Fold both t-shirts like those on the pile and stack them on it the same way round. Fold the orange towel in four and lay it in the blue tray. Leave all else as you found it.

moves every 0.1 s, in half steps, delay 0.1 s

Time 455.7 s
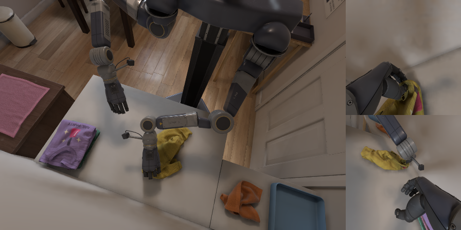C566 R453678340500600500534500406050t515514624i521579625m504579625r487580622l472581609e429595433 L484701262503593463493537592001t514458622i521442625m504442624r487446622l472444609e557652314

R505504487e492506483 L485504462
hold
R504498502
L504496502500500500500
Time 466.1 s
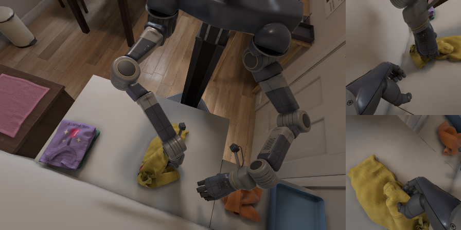C566 R508698286449584519579555471021t516532622i521567625m504570625r488568622l472570609e467615338 L549679253496600499595504531046t515484625i521423626m504423625r487423622l472420609e633643310

R501502501t500504500i500496500m500496500r500496500l500496500
R501502501t500504499i500496499r500496500l500496500
Rt500504499i500496499m500496500r500496500l501497500
Rr500497500l501497500
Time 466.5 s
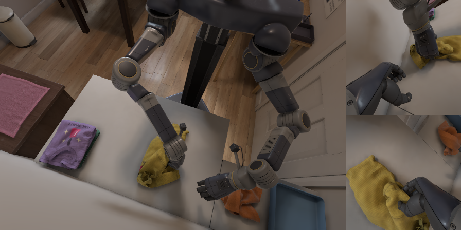C566 R509699286449584519579555471012t516537622i521563624m504566625r488563622l472565609e468615338 L548679253496600499595504531046t515484625i521423626m504423625r487423622l472420609e633643310

Ri500498500m500498500
Rt500502500i500498500m500498500r500498500l500498500
Rt500502500
Rt500503500i500498500m500498500r500498500l500498500
Ri499498500m500498500r500498500l500498500
R493490507497500494500t500503500i499497500m500498500r500498500l500498500
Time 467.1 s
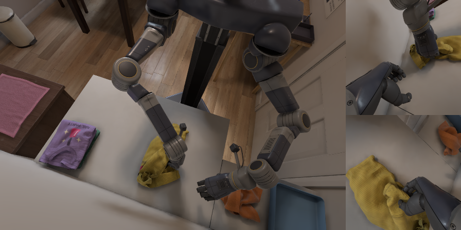C566 R509699286449584519579555471006t516540622i521560624m504562625r488559622l473561609e468615338 L549679253496600499595504531046t515484625i521423626m504423625r487423622l472420609e633643310

R481474509494498481500t500503499m500498499r500498500l500498500
R468462513490498474500t500503499i500497499m500497499r500498500l500498500
R465458515490498471500t500503499i500497499r500498500l500498500
R464456517491496473500e431498549
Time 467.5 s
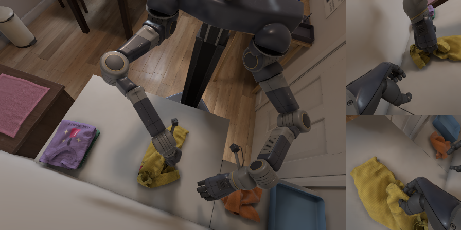C566 R504692288463592513587539469002t516541622i520558624m504559624r488557622l472559609e454614346 L548679253496600499595504531046t515484625i521423626m504423625r487423622l472420609e633643310

R464458514490496474500m500499500e438500548
R462460515491496476500r500499500
R461464517493496474500
R455470516493498474500t500503499l500499500
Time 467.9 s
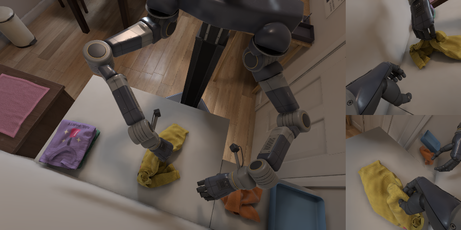C566 R497684290482598505594519470002t516541622i520558624m504559624r488556622l472558609e441615357 L549679253496600499595504531046t515484625i521423626m504423625r487423622l472420609e633643310

R451478518493496474500i500497500
R448484520493496474500e465532554
R448488520494496476500m500499500e472530550
R448490520494496478500t500504499i500496499m500498500r500499500e480534543
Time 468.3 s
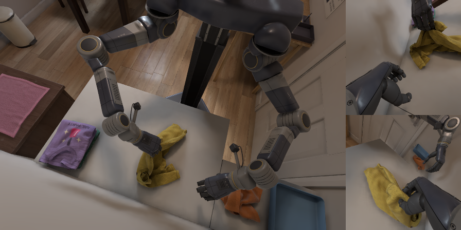C566 R486680294501600500596499473002t516541622i520558625m504559624r488556622l472557609e432622369 L548679253496600499595504531046t515484625i521423626m504423625r487423622l472420609e633643310

R450494519494496478500e484534542
R448498520494496478500l500499500e489530532
R448500520495496480500t500505499i500496499r500499500
R450506519495496480500m500498500l500499500
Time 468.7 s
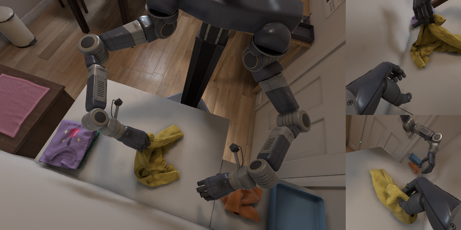C566 R475679297517598495595482476001t516541622i521558625m504558624r488555622l472556609e429629378 L548679253496600499595504531046t515484625i521423626m504423625r487423622l472420609e633643310

R451512518495494480500i500495499r500499500l500499500
R452520519497494481500t500505498m500497499r500499500l500499500
R457524518498496483500t500506498i500494498r500498500l500498500
R458528517496498484500
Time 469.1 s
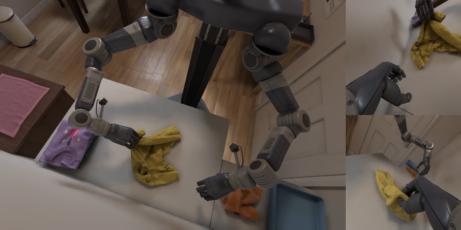C566 R465683301532595493592468480000t516541623i521557625m504556625r488553622l472555609e430637381 L548679253496600499595504531046t515484625i521423626m504423625r487423622l472420609e633643310

R458530517496496484500e510518491
R468524513498496489500
R486510505
R500500503500500500500
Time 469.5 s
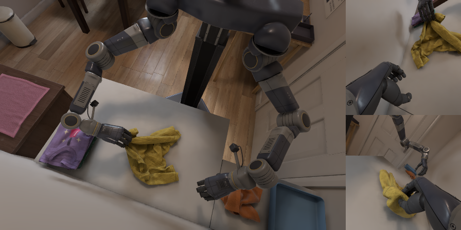C566 R459688303540591492590459483000t516542623i521557625m504556625r488552622l472554609e432640380 L548679253496600499595504531046t515484625i521423626m504423625r487423622l472420609e633643310

hold
hold
hold
hold
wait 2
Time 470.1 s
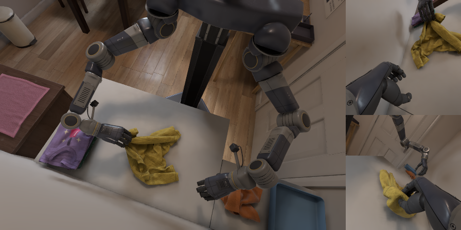C566 R459688303540591492590460482000t516542623i521557625m504556625r488552622l472554609e432640381 L548679253496600499595504531046t515484625i521423626m504423625r487423622l472420609e633643310

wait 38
L470506506500504497500
L440514509500506497500t500499500l500501500
R501500501 L426520511500508500500
L429524511500508500500
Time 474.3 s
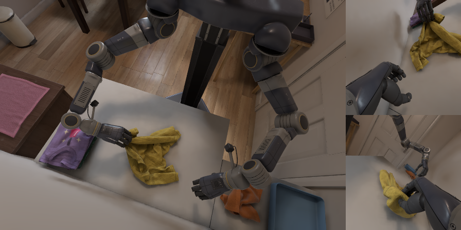C566 R459688303540591492590460482000t516542623i521557625m504556625r488552622l472554609e432640381 L540681254497600499596503528045t515483625i521423626m504423625r487423622l472421609e626644306

L433528513499508499500e450500478
L436532513499508499500i500501500m500501500r500501500e450500481
L437536511500506500500e447506483
L439538510500506500500t500499500i500502500l500501500
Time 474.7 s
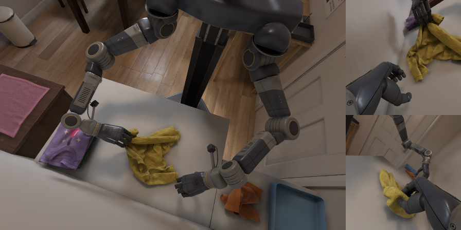C566 R459688303540591492590460482000t516542623i521557625m504556625r488552622l472554609e431640381 L525688256498600500598502522044t515483625i521424626m504423625r487423622l472421609e615644302

L442542510499506499500i500501500m500501500
L447548510500504497500
R501498501 L467558508500504497500
L486564505
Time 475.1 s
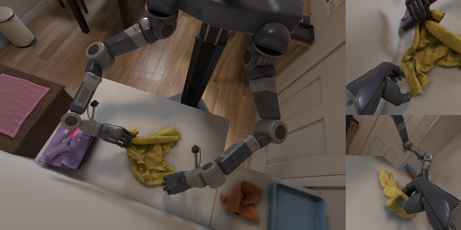C566 R459688303540591492590460482000t516542623i521557625m504556625r488552622l472554609e431640381 L513698258500600500598500518042t515482625i521425626m504424625r487423622l472422609e604647301

L497548503
L501524501
hold
L503504500i499499500
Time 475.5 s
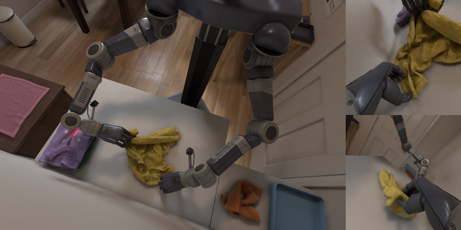C566 R459688303540591492590460482000t516542623i521557625m504556625r488552622l472554609e431640381 L511707258500600500599500517042t515482625i522425626m504425625r487423622l472422609e602651302

hold
hold
L504504502t500499500i500500499r500503500l500503500
Lt500495499i500503499m500501499r500507500l500507500
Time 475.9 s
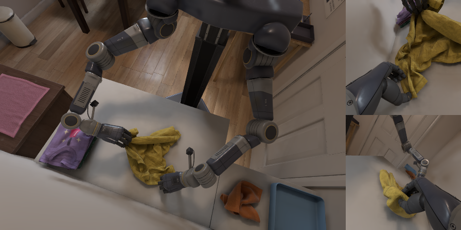C566 R459688303540591492590460482000t516542623i521557625m504556625r488552622l472554609e432640380 L511707258500600500599500517042t515482625i521426625m504425625r487424622l472423609e602651302

Lt501490498i500505499m500503499
Lt501488498i500506500
Li500505500m500502500r500502500
Lt500495499i500505500m500503500r500502500l500502500
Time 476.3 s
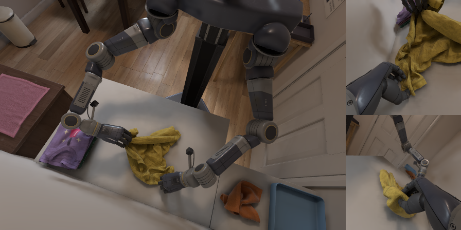C566 R459688303540591492590460482000t516542623i521557625m504556625r488552622l472554609e432640380 L511707258500600500599500517027t516471623i521430625m504428624r487431622l472429609e602651302

Lt500496499i500505499m500503500r500503500l500503500
Li500505500m500503500r500503500l500503500
Lt500497500i500504500m500502500r500503500l501503500
Li500503500m500502500
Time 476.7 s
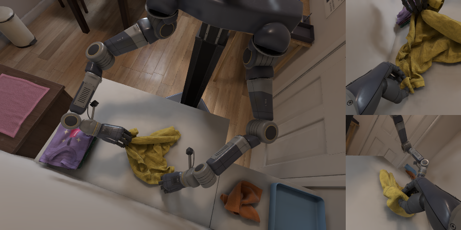C566 R459688303540591492590460482000t516542623i521557625m504556625r488552622l472554609e431640381 L511707258500600500599500517018t516466622i521435624m504432624r487435622l472433609e602651302

Lt500497500i500504500m500503500r500503500l500503500
Lt500497500
Lt500497500i500504500m500503500r500503500l500503500
Lt500497499i500504499r500503500l500503500
Lt500497499i500504499m500503500r500503500l500503500
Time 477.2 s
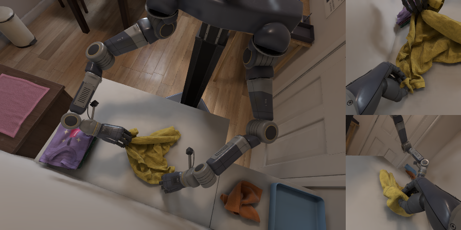C566 R459688303540591492590460482000t516542623i521557625m504556625r488552622l472554609e431640380 L511707258500600500599500517011t516463622i521438624m504435624r487438622l472436609e602651302

Lt500497499
Lt500498500i500503500m500502500
Lt500498500r500501500l500501500
Lt500498500m500501500
Lt500497500i500503500m500502500r500502500l500502500
Lr500502500
Lt500497499i499504499m500502500r500502500l500502500
Lt500496499i499504499m500502500r500502500l500502500
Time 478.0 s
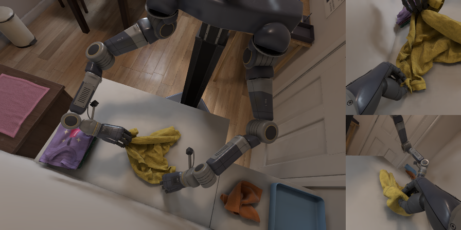C566 R459688303540591492590460482000t516542623i521557625m504556625r488552622l472554609e431640381 L511707258500600500599500517003t516460622i521442624m504440624r487443622l472441609e602651302

Lm500502500r500502500l500502500
Li500504499
Lm500502500r500501500l501501500
Lt501496499r500501500l501501500
Li500504499r500501500l500501500
Li500505499r500501500l500501500
Lr500501500l500501500
Lt500495499m500502500r500501500l500501500
R501494501 L507498502500502500500m500502499l500501500e501494499
R503476503 L515474505498504504500i500505498r500501500l500501500e517492498
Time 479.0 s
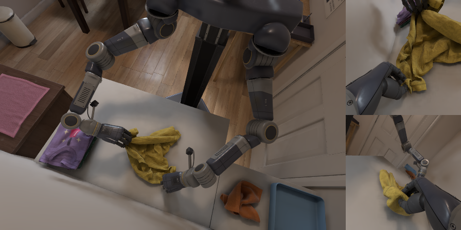C566 R459688303540591492590460482000t516542623i521557625m504556625r488552622l472554609e431640381 L511707258500600500599500517001t516459623i521443625m504443625r487446622l472444609e603650302

R504456507 L524448508500508508500t501494498i500506498m500502499r500501500l500501500e533490500
R507446510500498500500 L528432513499512511500r500501500l500501500e537490502
R507444510 L531430513499512511500e535492503
R507446510500498500500 L533434513499512511500t500495498e535492503
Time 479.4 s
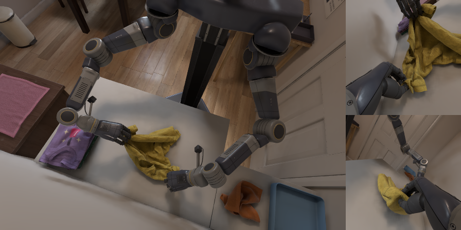C566 R460677304540591493590460483000t516541623i521557625m504556625r488552622l472554609e429635383 L516694260492600499599508509000t516458623i522444625m504443624r487447622l472446609e611649303

R507448510500498500500 L535436511501512510500
R507448510500498500500 L538438512501512510500
R508448512499496499500e493474504 L539440513501512510500
R509446513 L540440515501512510500
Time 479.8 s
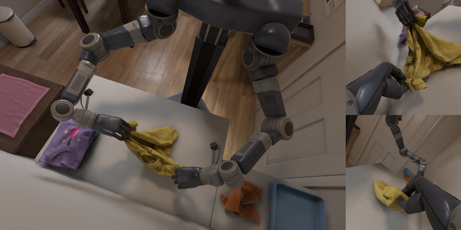C566 R461666306540591493590459485000t516541623i521557625m504556625r488552622l472554609e427631385 L524681262484599500599516500000t516458622i521444625m504443624r487447622l472446609e619647305

R511448515500498500500 L542440516501512510500
R511448515500498500500 L542442516501512510500
R509450516500496500500 L542442516501512510500e525490507
R511450517501496499500 L539442519502512511500e524486505
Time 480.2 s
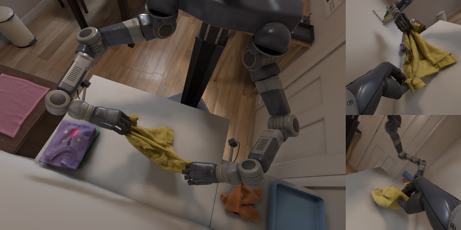C566 R463655309540591494591460487000t516541623i521557625m504556625r488552622l472554609e426626387 L532668266477597502597523491000t516458622i521444625m504443624r487447622l472446609e626646307

R511450517501496499500 L537442520502512511500
R512450519499494499500 L534440523501512510500
R513450520499494499500e496476504 L533440527502512509500
R512452522 L528440531502510509500
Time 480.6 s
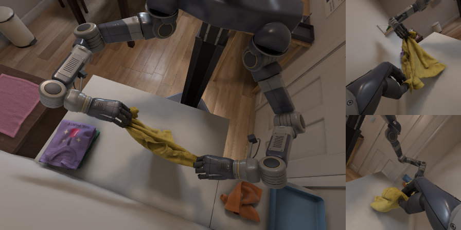C566 R465644313541591495591459491000t516541623i521557625m504556625r488552622l472554609e424622389 L540655271469595505594531483000t516458622i521444625m504443624r487447622l472446609e630644309

R512452522501496499500 L528440531502510509500
R513452523500494497500 L528442534503510506500e515482502
R514454525500494497500 L528444534503508506500e517480504
R514454528500494500500 L525444537503508506500e515486505
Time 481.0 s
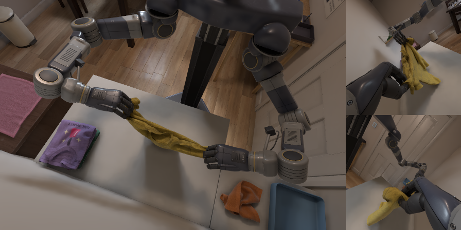C566 R468634318542591497590458494000t516541623i521557625m504556625r488552622l472554609e424617391 L545642278465593509590536477000t516458622i521444625m504443624r487447622l472446609e634641310

R514456528500494500500 L527444538504510507500e514488503
R514456528500496497500 L526446541504510507500
R514454528500496497500 L526446541503508506500
R514456528500494497500e501480507 L525446542501510507500
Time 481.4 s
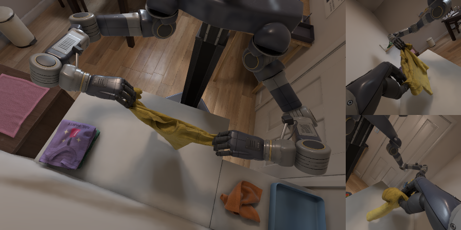C566 R471624323543590499590457497000t516541623i521557625m504556625r488552622l472554609e423614393 L551630286461591513587541472000t516458622i521444625m504443624r487447622l472446609e638639312

R514456530500494497500e500478508 L525446542502510509500
R514458530500494500500e498480507 L525448542504508507500e513486505
R514456530500494500500 L524448544503508506500e511482506
R516458532500492500500e500494500 L522448545501512504500e506482500
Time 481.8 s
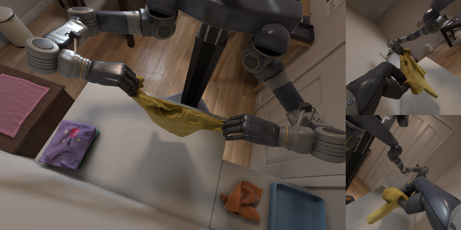C566 R474615329544590500590456501000t516541623i521557625m504556625r488552622l472554609e423609395 L556618296457589517582546467000t516458622i521444625m504443624r487447622l472446609e640636313

R515462535500492500500e502508493 L523450546503512503500e506482497
R516462532500492500500 L522450548503512503500e506480497
R515460535501492499500 L522452548503512503500e506480497
R517460536501494499500 L523452549503512503500e507478499
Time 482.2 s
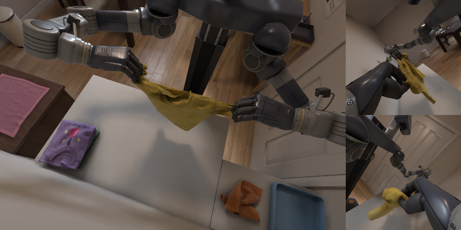C566 R477606337544590503590456507000t516541623i521557625m504556625r488552622l472554609e423608395 L560608306456587522578549461000t516458622i521444625m504443624r487447622l472446609e642632312

R515466535500494500500e500498503 L522456548500512503500
R510478523e500506494 L513474532501508501500
hold
L500498500
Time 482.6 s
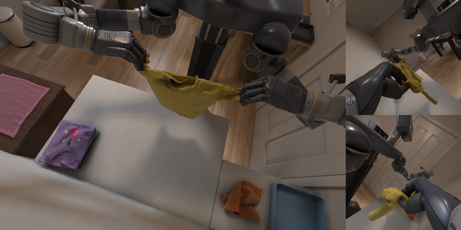C566 R479602341543590504590456509000t516541623i521557625m504556625r488552622l472554609e423608396 L563602312457587525575550457000t516458622i521444625m504443624r487447622l472446609e643629313

hold
hold
hold
hold
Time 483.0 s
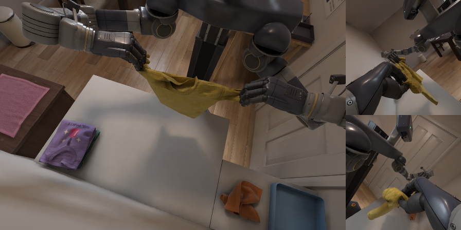C566 R479602341544590505589456509000t516541623i521557625m504556625r488552622l472554609e423608396 L563602312457587525575550457000t516458622i521444625m504443624r487447622l472446609e643629312

R501498504 L503500503
hold
hold
hold
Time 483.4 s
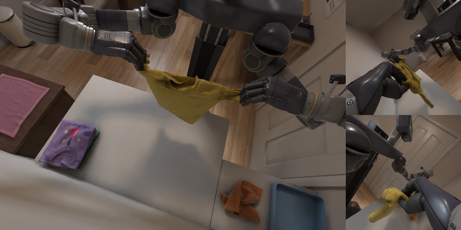C566 R479602341544590505589456509000t516541623i521557625m504556625r488552622l472554609e423608396 L563602312457587525575550457000t516458622i521444625m504443624r487447622l472446609e643630313

hold
hold
hold
hold
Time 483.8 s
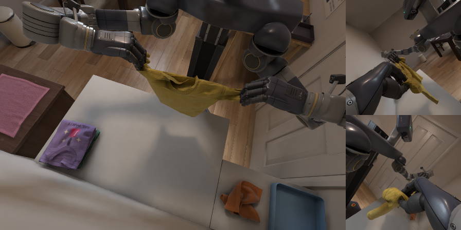C566 R479602341544590505589456509000t516541623i521557625m504556625r488552622l472554609e423608396 L563602312457587525575550457000t516458622i521444625m504443624r487447622l472446609e643630313

hold
hold
hold
hold
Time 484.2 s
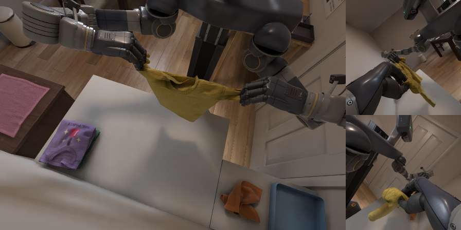C566 R479602341544590505589456509000t516541623i521557625m504556625r488552622l472554609e423608396 L563602312457587525575550457000t516458622i521444625m504443624r487447622l472446609e643630313

hold
hold
hold
hold
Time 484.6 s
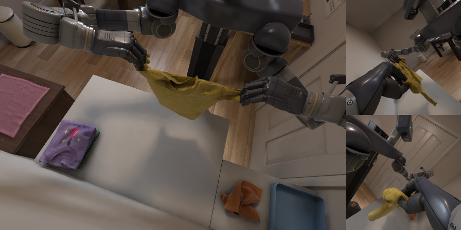C566 R479602341544590505589456509000t516541623i521557625m504556625r488552622l472554609e423608396 L563602312457587525575550457000t516458622i521444625m504443624r487447622l472446609e643630313

hold
hold
hold
hold
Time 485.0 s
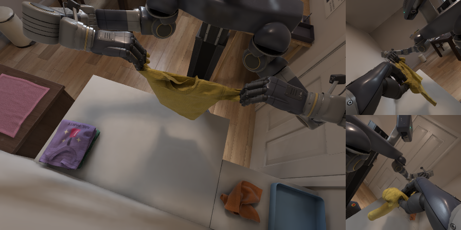C566 R479602341544590505589456509000t516541623i521557625m504556625r488552622l472554609e423608396 L563602312457587525575550457000t516458622i521444625m504443624r487447622l472446609e643630313

hold
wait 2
B497500500
B488500500
B477500500
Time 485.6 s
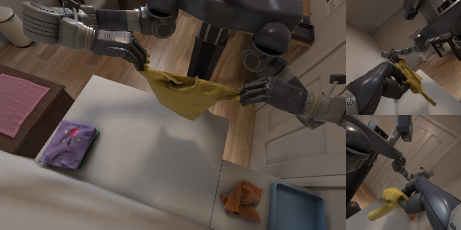C566 R479602342544590505589456509000t516541623i521557625m504556625r488552622l472554609e424608398 L563602312457586526575550457000t516458622i521444625m504443624r487447622l472446609e644630314

B474500500
B482500500
hold
hold
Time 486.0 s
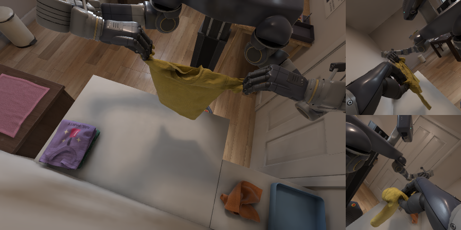C566 R484601353543590504590457509000t516541623i521557625m504556625r488552622l472554609e427608405 L568601324456587525575550456000t516458622i521444625m504443624r487447622l472446609e647630322

hold
hold
hold
hold
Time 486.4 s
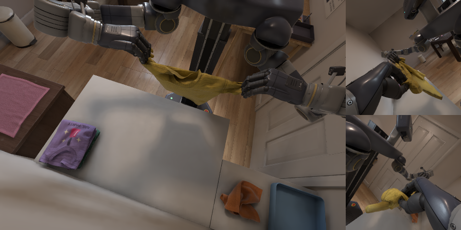C566 R482602349544590505589456509000t516541623i521557625m504556625r488552622l472554609e426608404 L566602320457586526575550457000t516458622i521444625m504443624r487447622l472446609e646630321

hold
hold
hold
hold
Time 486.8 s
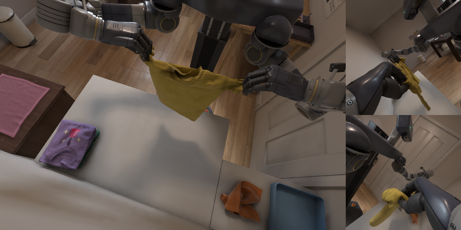C566 R483602350543590505589456509000t516541623i521557625m504556625r488552622l472554609e427608404 L567602321457587525575550457000t516458622i521444625m504443624r487447622l472446609e647630321

hold
hold
R511498527500506500500 L511498527499502499500
R520500549499510499500e494534535 L520498549497504497500
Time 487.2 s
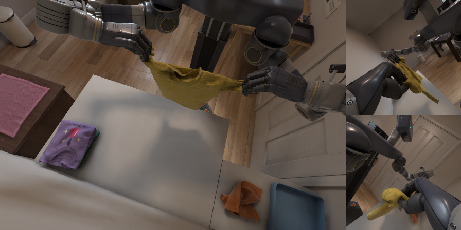C566 R483602350544590504590456508000t516541623i521557625m504556625r488552622l472554609e426609407 L567602321457587525575550457000t516458622i521444625m504443624r487447622l472446609e647630322

R523500560499512499500e494542544 L526498561497506497500
R521500559500512497500e498540540 L524500562497506497500
R522500556500512497500e501538534 L523500558496506496500
R523500555501510499500 L523500555497508494500
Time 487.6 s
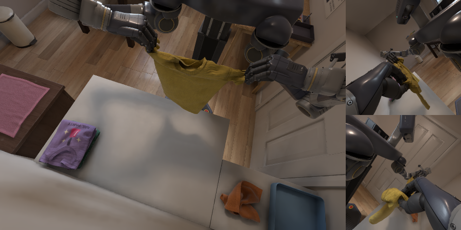C566 R488602363545589500589455501000t516541623i521557625m504556625r488552622l472554609e425618416 L572602334460588525574547453000t516458622i521444625m504443624r487447622l472446609e651630326

R524504553 L524504556499508496500
R524508553501498501500 L524508556499506499500e516510521
R524512553500494503500 L524512553499506499500e519512524
R523518552500494503500 L524518553500506497500e512516522
